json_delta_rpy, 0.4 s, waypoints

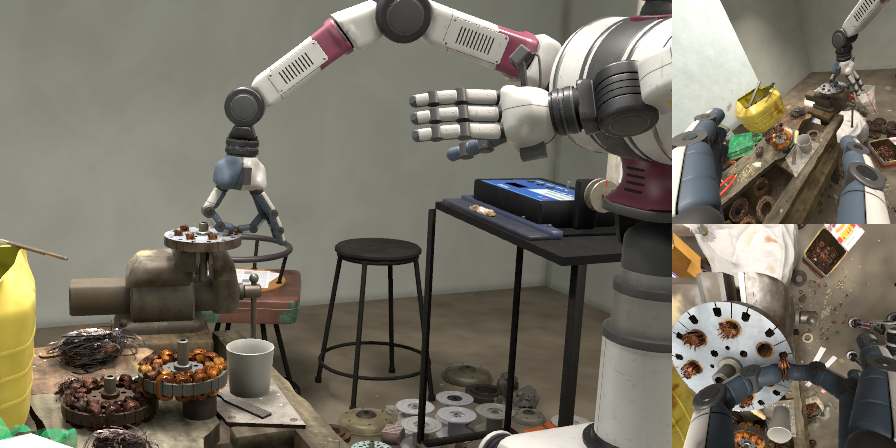R 667 -380 895, 7 -1 -100, -100 5 -7, 3, tips 0 -11 127, 23 86 142, 0 10 128, -23 82 143. L 533 128 1125, 71 -66 -25, -70 -61 -38, 126, tips 0 76 145, 23 -74 147, 0 -74 147, -23 -74 147. Camera 1101 1153 1233, -37 -91 -19, -93 38 3

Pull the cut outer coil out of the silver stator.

{"right": {"position": {"x": 0.0, "y": 0.0, "z": 8.0}, "rotation": {"roll": 0.5, "pitch": 6.5, "yaw": 0.1}, "grip": 0.00, "thumb": {"thumb_x": 0.0, "thumb_y": 17.3, "thumb_z": -12.5}, "index": {"index_x": 0.0, "index_y": -4.8, "index_z": 2.5}, "middle": {"middle_x": 0.0, "middle_y": -27.9, "middle_z": -21.6}, "ring": {"ring_x": 0.0, "ring_y": -4.9, "ring_z": 2.3}}, "left": {"position": {"x": 0.4, "y": 0.0, "z": 0.0}}}
